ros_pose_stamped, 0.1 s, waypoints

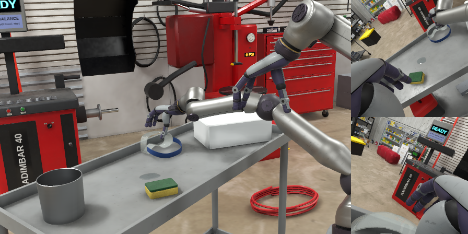R 772 -487 1050, 42 -1 -91, 75 -56 35, 84, tips 16 1 137, 27 102 138, 6 102 138, -16 102 134. L 321 -2 1276, 0 0 -100, -94 35 0, 106, tips 17 12 136, 28 -115 137, 6 -116 138, -18 -116 134. Camera 316 987 1509, 23 -94 -25, -97 -23 -5
right_pose: {position: {x: 0.7723, y: -0.4870, z: 1.0505}, orientation: {x: 0.862, y: 0.458, z: 0.187, w: 0.106}}
right_gripper: {position: 0.0839}
right_thumb: {thumb_x: 0.0165, thumb_y: 0.0014, thumb_z: 0.1367}
right_index: {index_x: 0.0271, index_y: 0.1016, index_z: 0.1377}
right_middle: {middle_x: 0.0055, middle_y: 0.1019, middle_z: 0.1379}
right_ring: {ring_x: -0.0164, ring_y: 0.1021, ring_z: 0.1339}
left_pose: {position: {x: 0.3207, y: -0.0018, z: 1.2759}, orientation: {x: -0.568, y: 0.823, z: 0.000, w: 0.000}}
left_gripper: {position: 0.1056}
left_thumb: {thumb_x: 0.0165, thumb_y: 0.0121, thumb_z: 0.1358}
left_index: {index_x: 0.0284, index_y: -0.1149, index_z: 0.1373}
left_middle: {middle_x: 0.0055, middle_y: -0.1156, middle_z: 0.1378}
left_ring: {ring_x: -0.0176, ring_y: -0.1160, ring_z: 0.1338}

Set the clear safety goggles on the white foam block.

right_pose: {position: {x: 0.7784, y: -0.4873, z: 1.0258}, orientation: {x: 0.864, y: 0.456, z: 0.186, w: 0.107}}
right_gripper: {position: 0.0838}
right_thumb: {thumb_x: 0.0166, thumb_y: 0.0008, thumb_z: 0.1365}
right_index: {index_x: 0.0271, index_y: 0.1022, index_z: 0.1386}
right_middle: {middle_x: 0.0055, middle_y: 0.1021, middle_z: 0.1379}
right_ring: {ring_x: -0.0166, ring_y: 0.1019, ring_z: 0.1339}
left_pose: {position: {x: 0.3207, y: -0.0017, z: 1.2759}, orientation: {x: -0.568, y: 0.823, z: 0.000, w: 0.000}}
